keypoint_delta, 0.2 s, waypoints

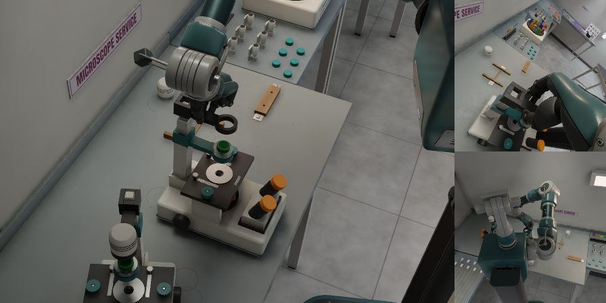R -2 892 920, -5 100 2, 41 0 91, 17, tips 15 33 123, 23 64 125, 6 64 124, -10 42 56, -22 42 51. Base. Camera 1186, 4 73 68, 100 -5 0

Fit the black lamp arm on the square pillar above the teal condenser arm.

R499516501506500513494500486t501518493i499491498m500490496r500500500l500500501 B500500500
